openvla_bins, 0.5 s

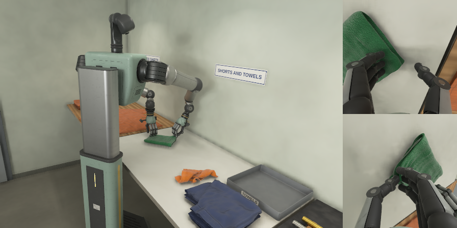R 36 163 1736, -44 90 3, -75 -35 -56, 1, tips 0 -9 146, 23 2 145, 0 10 148, -23 2 145. L -169 152 1793, -1 97 26, -55 -22 80, 67, tips 0 43 145, 23 -42 147, 0 -41 146, -23 -42 147. Base. Camera 722, 5 -95 -30

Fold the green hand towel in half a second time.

124 128 127 124 125 136 11 128 121 128 128 135 128 128 134 127 128 135 128 128 128 128 128 128 128 136 128 128 128 128 128 128 128 128 128 128 128 128 128 128 128
